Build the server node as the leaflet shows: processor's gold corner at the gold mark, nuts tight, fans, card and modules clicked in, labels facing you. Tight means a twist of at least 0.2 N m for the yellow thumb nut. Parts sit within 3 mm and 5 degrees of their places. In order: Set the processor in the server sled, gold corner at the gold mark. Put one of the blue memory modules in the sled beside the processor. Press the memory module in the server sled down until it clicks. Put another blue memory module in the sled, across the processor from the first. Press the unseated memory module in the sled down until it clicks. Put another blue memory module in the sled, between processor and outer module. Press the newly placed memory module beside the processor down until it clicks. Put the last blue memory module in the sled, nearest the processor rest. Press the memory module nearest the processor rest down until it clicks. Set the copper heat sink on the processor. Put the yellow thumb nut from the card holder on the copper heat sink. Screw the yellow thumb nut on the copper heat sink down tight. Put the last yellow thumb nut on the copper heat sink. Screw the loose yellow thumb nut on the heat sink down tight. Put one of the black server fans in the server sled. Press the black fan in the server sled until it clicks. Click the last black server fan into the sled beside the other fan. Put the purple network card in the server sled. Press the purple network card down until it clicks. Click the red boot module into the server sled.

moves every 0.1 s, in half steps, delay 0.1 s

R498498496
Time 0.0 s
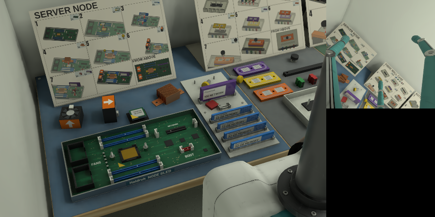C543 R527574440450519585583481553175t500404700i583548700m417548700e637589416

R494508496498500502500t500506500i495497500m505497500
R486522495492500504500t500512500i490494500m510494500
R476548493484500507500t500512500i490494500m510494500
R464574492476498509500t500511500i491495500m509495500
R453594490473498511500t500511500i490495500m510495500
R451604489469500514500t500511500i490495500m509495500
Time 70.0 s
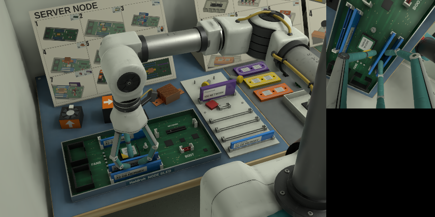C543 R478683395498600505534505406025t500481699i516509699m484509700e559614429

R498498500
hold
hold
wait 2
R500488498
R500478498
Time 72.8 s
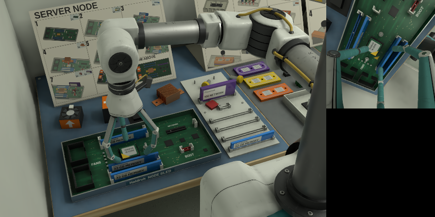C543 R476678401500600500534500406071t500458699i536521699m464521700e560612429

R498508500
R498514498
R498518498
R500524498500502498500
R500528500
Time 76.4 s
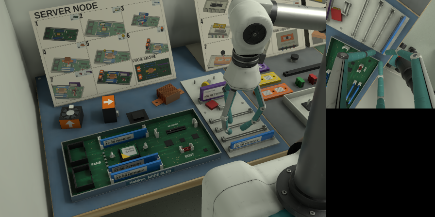C543 R547671413500600500533500406030t500478700i518511699m481511700e631611423

R569522508
R534522504
R512516501
hold
hold
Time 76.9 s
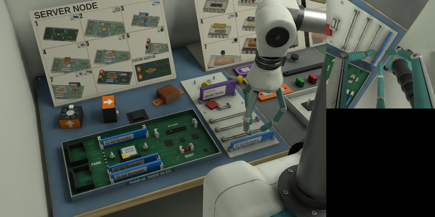C543 R558674415500600500533500406030t500478700i518511699m481511700e645614414

hold
hold
R498508496
R498518496
R500530496
R500538496500500502500
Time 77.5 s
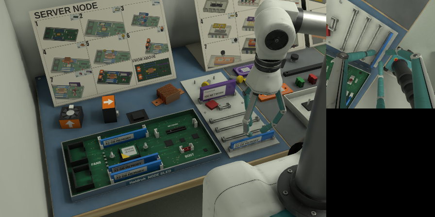C543 R558676415501600500533500406030t500478700i518511699m481511700e645614414

R500540496e515510487
R500536496
R498526498
R498518498
hold
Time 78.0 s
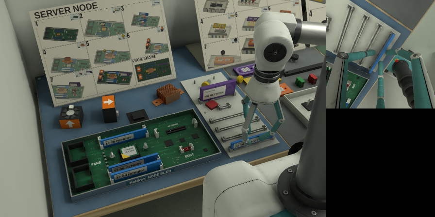C543 R559684415500600500533500406030t500478700i518511699m481511700e647616413

hold
hold
Rt500503500i498499500m503498500
Rt500509500i493496500m507496500
Rt500512500i490494500m511494500
Rt500503499i496498499m504498499
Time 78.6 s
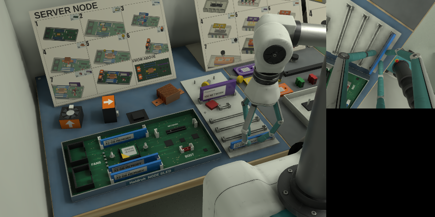C543 R558684415500600500533500406024t500482700i516509699m484509700e647617413

Rt500510496i488493495m513492495
Rt500501500i497498500m502498500
Rt500507498i493496498m507495497
Rt500514495i486491494m515490493
Rt500521491i478486488m523485487
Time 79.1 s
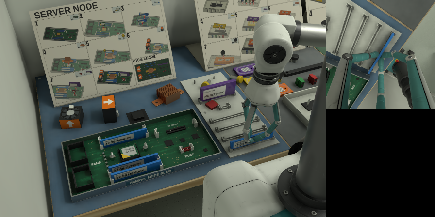C543 R558684415500600500533500406005t500489699i506505698m494505698e647617413

hold
Rt500520492i479486489
hold
Rm521485489
hold
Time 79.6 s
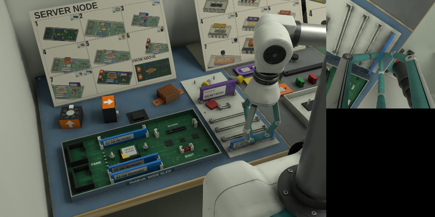C543 R558685415500600500533500406001t500491698i504505697m496505697e647617413

hold
R498490498
R496482498
R488468499
R472458499
R444450503
R416448506
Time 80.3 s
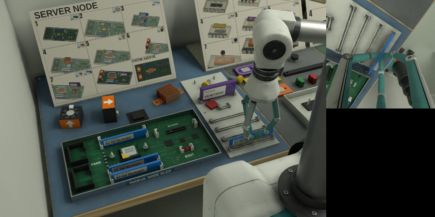C543 R557681415500600500533500406001t500491698i504505697m496505697e645616414

R390452508500500498500
R374456509
R366464509e367476557
R362470509502498500500e366480549
R362476509e368482539
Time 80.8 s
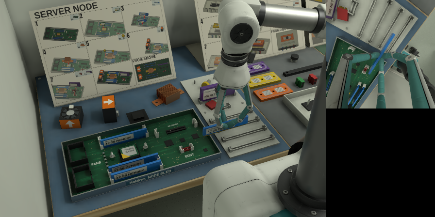C543 R537672417501600500533499406001t500491698i504505697m496505697e623612427

R360482509502500500500e367488531
R360488511502500500500e365488521
R360494509
R360500509502500500500
R360504509502500500500
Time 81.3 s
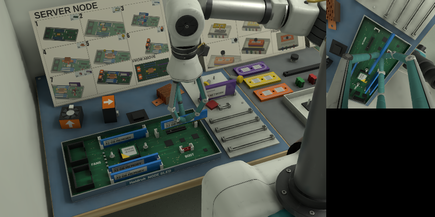C543 R509669420502600500533500406001t500491698i504505697m496505697e594609433

R360510511
R362518511
R364526509504500500500
R372532509
R400536505
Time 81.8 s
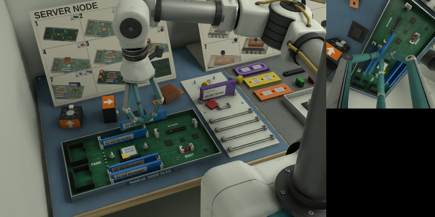C543 R481672423503600500533499406001t500491698i504505697m496505697e567609431

R434538503
R468528502
hold
hold
hold
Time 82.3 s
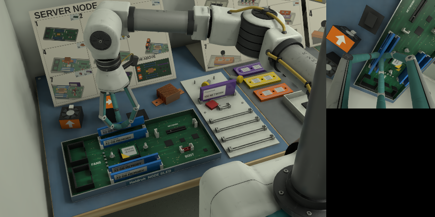C543 R468678424503600502533501406001t500491698i504505697m496505697e555611428

hold
R498500498502500502500
R500500498502500504500
R500504498504500506500
R502506498
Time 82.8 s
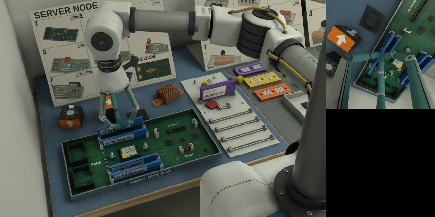C543 R467679424501600503534502406001t500491698i504505697m496505697e555611428

R500512498
R500516498502500502500
R498518496
R500518496
R498516496
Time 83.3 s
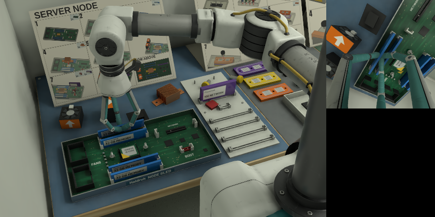C543 R468681424499600504533504406001t500491698i504505697m496505697e557613429

R498516496
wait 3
R498502498
R498500498
R498498498
Rt500519493
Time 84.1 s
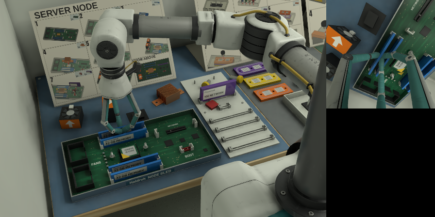C543 R468683424499600504533504406001t500491698i504505697m496505697e557614429

Rt500513495i486490493m514489493
R498498498t500502499i499497499m501497499
Rt500494502i508502502m492502502
Rt500494502i509503502m490503502
R498498498t500494502i508502502m490503502
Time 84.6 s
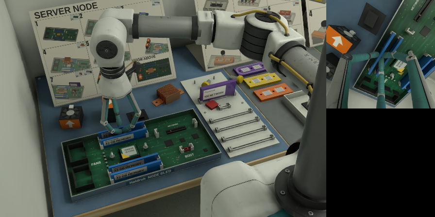C543 R468683424499600504533504406008t500488699i508506698m493506698e557614429

Rt500498500i505501501
Ri501500501m499500501
Rm501499500
Ri499500500
R498498498
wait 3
R500488498
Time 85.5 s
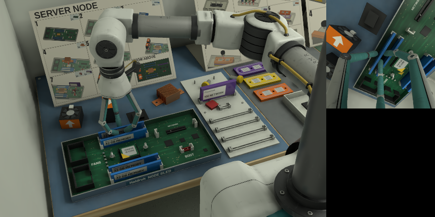C543 R467683425499600504533504406018t500485699i513508700m486508700e557614429

R500480498
R500472498
R500472498t500497500i503501500m498502500
R498478500t500491500i508504500m493504500
R496486504498500498500t500486500i512507500m488507500
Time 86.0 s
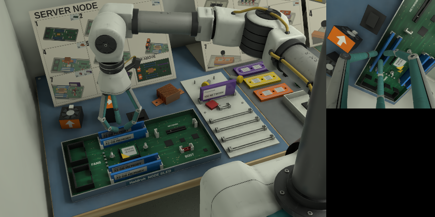C543 R468679425499600504533504406021t500483699i515508700m485508700e557612429

R494494508i510506500
R495498514496500498500m494504500
R493500516496500500500
R495500516494500500500
R495500514
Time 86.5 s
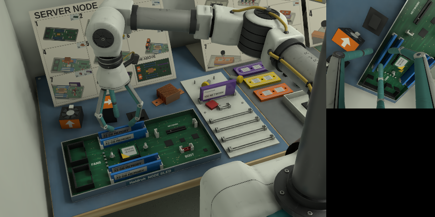C543 R467678427500600502534502406047t500470699i526515700m474515700e556611428

R495500510
R496500506
hold
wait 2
R500504498500500498500
R500508498
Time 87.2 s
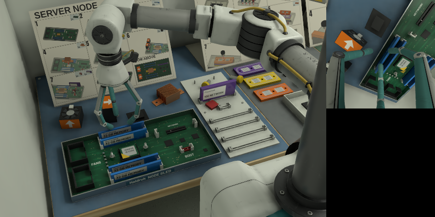C543 R466678429500600500534500406048t500470699i526515700m474515700e555612428

R500514498
R500518496
R500524498
R498530498
R498534498m499501501
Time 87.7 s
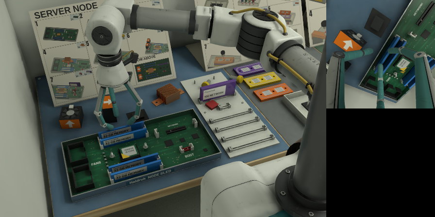C543 R466679429500600500534500406047t500470699i526514699m474514699e555612428

R498538498i500502501m499501502
R500540498
R500534500i500503502
Ri499503503m498502503
hold
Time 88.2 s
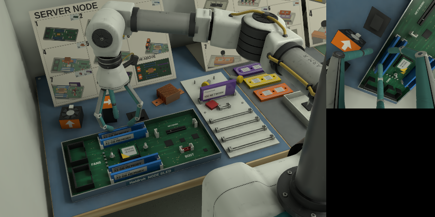C543 R466681429500600499534499406047t500470699i527513697m475514698e554614428

Ri499504504m498503504
hold
Ri499505504m498504504
hold
R500530498m497504504
R500518498i499505504
R500502498
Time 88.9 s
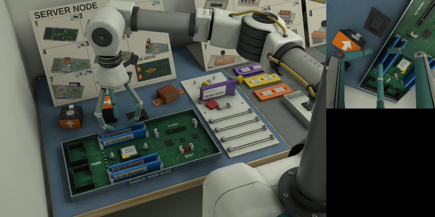C543 R466680429500600499534499406047t500470699i526514699m474514699e554614428

R500480496i500506503m497504503
R508464506502498500500m497504502
R523452521502496502500
R547452550502490502500t500496500i503499498m498500498
R568466579502484500500t500491500i508500497m495501497
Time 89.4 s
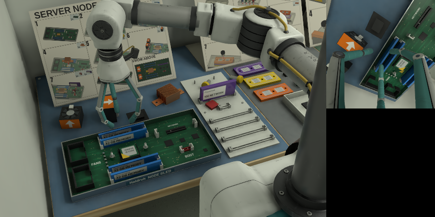C543 R468675431500600500535500406052t500470699i526520702m471519702e556611428

R583480600502480500500t500486501i512503498m490504498
R590488609502478500500t500490500
R594492611502478500500
R594494613502478500500
R592500609502478500500
